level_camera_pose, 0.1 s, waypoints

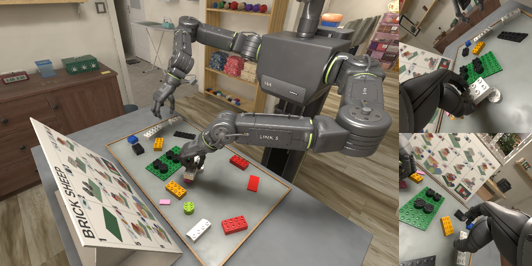R -129 396 673, 0 100 0, -78 0 -63, 40, tips 13 13 104, 20 66 106, 5 65 105, -9 34 56, -18 33 50. L -17 465 464, 1 100 0, 95 -1 -31, 27, tips 13 -19 104, 20 -58 105, 5 -58 105, -8 -33 49, -18 -33 44. Base. Camera 535, 1 59 81, 100 -1 0
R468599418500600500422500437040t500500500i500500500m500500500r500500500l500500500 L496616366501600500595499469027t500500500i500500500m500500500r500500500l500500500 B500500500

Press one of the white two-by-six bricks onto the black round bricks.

R468599418500600500422500437039t500499500r500500499 L479616377500600500580500441013t501485496i499506499m500509497r499499499l500499499 B500500499
